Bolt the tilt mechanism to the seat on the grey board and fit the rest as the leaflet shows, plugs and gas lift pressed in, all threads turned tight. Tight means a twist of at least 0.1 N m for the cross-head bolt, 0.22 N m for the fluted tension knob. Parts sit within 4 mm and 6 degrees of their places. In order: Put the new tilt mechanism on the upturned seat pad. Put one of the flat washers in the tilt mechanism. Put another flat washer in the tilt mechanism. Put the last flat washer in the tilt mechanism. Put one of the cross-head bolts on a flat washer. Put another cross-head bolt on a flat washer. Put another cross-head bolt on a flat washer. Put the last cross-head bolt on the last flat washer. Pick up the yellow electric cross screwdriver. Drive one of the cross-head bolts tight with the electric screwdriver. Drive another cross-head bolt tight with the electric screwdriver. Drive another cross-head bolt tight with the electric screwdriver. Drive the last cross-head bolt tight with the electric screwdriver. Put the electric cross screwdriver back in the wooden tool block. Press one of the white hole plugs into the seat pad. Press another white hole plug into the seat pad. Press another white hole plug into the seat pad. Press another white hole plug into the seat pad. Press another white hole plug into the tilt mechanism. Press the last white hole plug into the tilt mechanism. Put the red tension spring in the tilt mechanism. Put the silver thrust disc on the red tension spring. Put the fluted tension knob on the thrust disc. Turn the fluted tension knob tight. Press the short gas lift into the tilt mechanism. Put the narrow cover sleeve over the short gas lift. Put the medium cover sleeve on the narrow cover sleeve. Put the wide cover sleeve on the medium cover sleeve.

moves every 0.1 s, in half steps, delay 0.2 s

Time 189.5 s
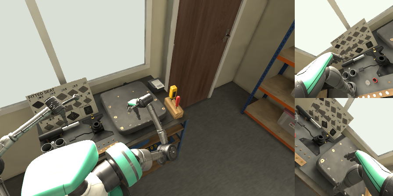C544 R482726449501600500436500577096t515488623i521606624m504606625r487607622l472604602e532737383 L387695412499600500564500423096t515512623i521394624m504394625r487393622l472396602e349667329

hold
B500499500
B500496499
B499491499
B499486498
B499481497
B499477496
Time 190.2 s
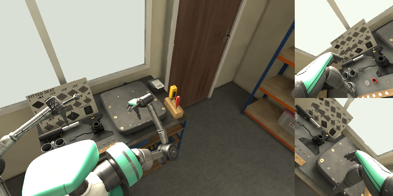C544 R484725450501600501436500577096t515488623i521606624m504606625r487607622l472604602e535737385 L388695413500600500564500423096t515512623i521394624m504394625r487393622l472396602e352667331

B499473496
B498470496
B498466495
B498462494
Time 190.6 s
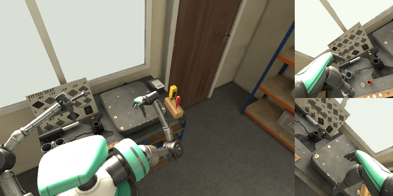C544 R494726456501600501437500577096t515488623i521606624m504606625r487607622l472604602e545737391 L398695421499600500563500422096t515512623i521394624m504394625r487393622l472396602e361667339

B498458493
B497455493
R502500501 L502500501 B497453493
B497451493
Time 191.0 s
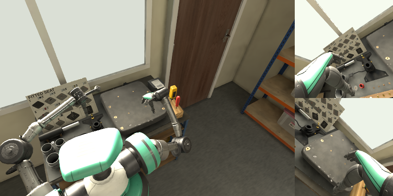C544 R513726467501600501438500579096t515488623i521606624m504606625r487607622l472604602e561737399 L416695433499600500561500421096t515512623i521394624m504394625r487393622l472396602e376667351

B497448492
B497446492
B497445492
B496444491
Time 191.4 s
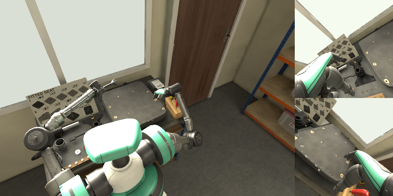C544 R532725477501600501440500580096t515488623i521606624m504606625r487607622l472604602e581737410 L435695445499600500560500420096t515512623i521394624m504394625r487393622l472396602e396667366

B496443491
B496442491
B497442491
B497443491
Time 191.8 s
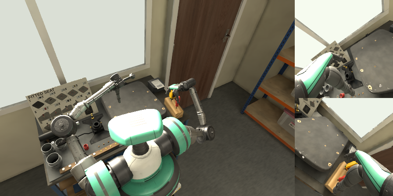C544 R556726489501600500442500582096t515488623i521606624m504606625r487607622l472604602e604737421 L458695460499600500558500418096t515512623i521394624m504394625r487393622l472396602e417667382

B497444492
B497444492
B497446492
B497448492
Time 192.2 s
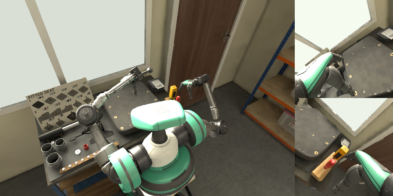C544 R581726501501600500444500583096t515488623i521606624m504606625r487607622l472604602e626737432 L482695475499600500556500417096t515512623i521394624m504394625r487393622l472396602e439667398

B497450492
B497452493
B497455493
B497458493
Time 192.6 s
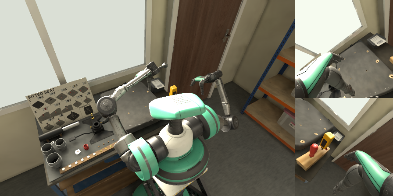C544 R604726511501600500446500584096t515488623i521606624m504606625r487607622l472604602e647737441 L505695487499600500554500416096t515512623i521394624m504394625r487393622l472396602e459667411

B498461494
B498465495
B498468495
B498472496
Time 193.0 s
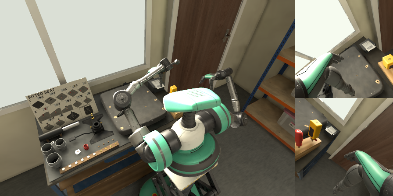C544 R622726519501600500448500585096t515488623i521606624m504606625r487607622l472604602e663737447 L523695497499600500552500415096t515512623i521394624m504394625r487393622l472396602e475667421

B499477497
B499481497
B499485497
B499490498
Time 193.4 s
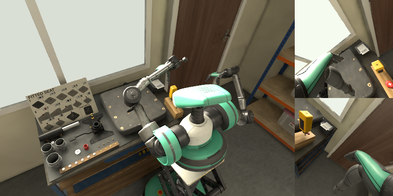C544 R635726524501600500449500586096t515488623i521606624m504606625r487607622l472604602e673737451 L535695503499600500551500414096t515512623i521394624m504394625r487393622l472396602e484667427

B500495499
hold
hold
hold
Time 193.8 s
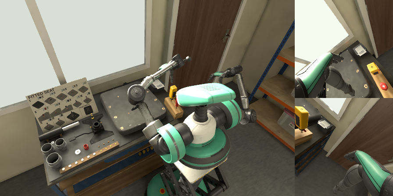C544 R638726525501600500449500586096t515488623i521606624m504606625r487607622l472604602e676737452 L538695505499600500551500414096t515512623i521394624m504394625r487393622l472396602e487667428

hold
hold
R500504500 L500504500e501512507
R499516502e491524509 L497518501e496548520
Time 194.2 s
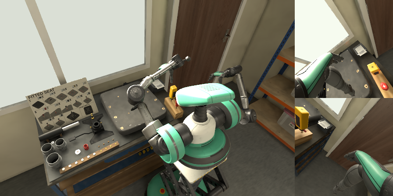C544 R638726525501600500449500586096t515488623i521606624m504606625r487607622l472604602e676737452 L538695504499600500551500414096t515512623i521394624m504394625r487393622l472396602e487667428

R499534502498500499500e482548515 L496536503498500499500e493582533
R496548503e479562518 L497552505e495600538
R498556504e479568514 L499558506e495604538
R499552502e482566513 L499554502e499598536
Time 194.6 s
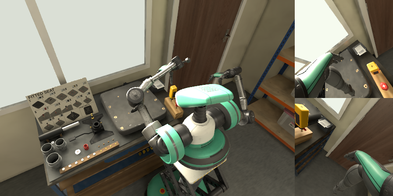C544 R638731525501600500449501586096t515488623i521606624m504606625r487607622l472604602e673746454 L537700505500600499551499414096t515512623i521394624m504394625r487393622l472396602e486682434

R501544498e485560515 L501546498e501586532
R501540498e487556516 L502540496e502578529
R501540498e486556517 L501538498e500564525
R501534498e487554520 L501534498e495544518
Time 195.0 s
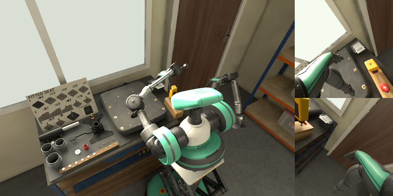C544 R638743525501600500449501586096t515488623i521606624m504606625r487607622l472604602e669760457 L537712505500600499551499414096t515512623i521394624m504394625r487393622l472396602e485702441

R501522498e490546526 L502522496e495526513
R502506496502500501500e493526521 L503502495502500501500
R502496496e497508510 L503494495
hold
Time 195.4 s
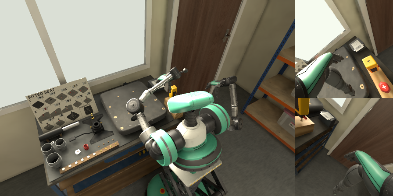C544 R638749525501600500449501586096t515488623i521606624m504606625r487607622l472604602e667770461 L537719505499600499551500414096t515512623i521394624m504394625r487393622l472396602e485709444

hold
hold
hold
R495500504502498501500
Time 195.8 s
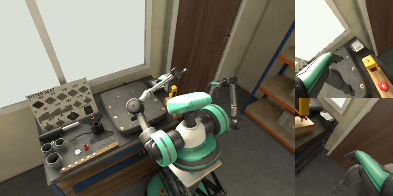C544 R638748525501600501449500586096t515488623i521606624m504606625r487607622l472604602e667769461 L538717504499600500550500414096t515512623i521394624m504394625r487393622l472396602e485708444

R490494510506496501500
R479488522515494501500
R466480534523490504500
R454468543531486506500e486504522
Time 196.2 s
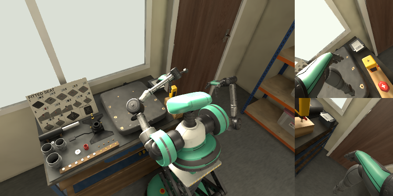C544 R635747528500600506447495585096t515488623i521606624m504606625r487607622l472604602e667769462 L538718505499600500550500414096t515512623i521394624m504394625r487393622l472396602e485708444

R442456552537484507500e480504528
R430442557546480507500e478502531
R419426556555478507500e477500533
R409410550563476510500e475502537
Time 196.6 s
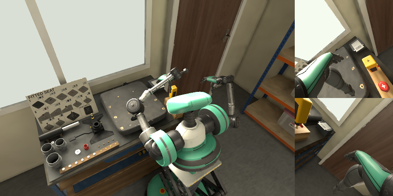C544 R623737540493594532438471573096t515488623i521606624m504606625r487607622l472604602e663769468 L538718505499600500550500414096t515512623i521394624m504394625r487393622l472396602e485708444

R402392542569476511500e474498538
R400376529576476512500e472496542
R403360515583478511500e470492543
R417346502590486506500e469488544
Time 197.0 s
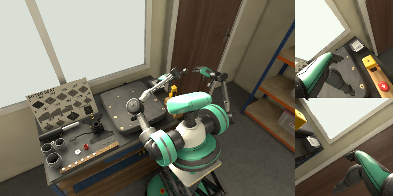C544 R605718550481573566431443544096t515488623i521606624m504606625r487607622l472604602e658767477 L538718505499600500551500414096t515512623i521394624m504394625r487393622l472396602e485708444

R445330497604502498500e471478544
R481318497616522488500e480470541
R514320492619544479500e489462537
R528332479617558473500e494458531
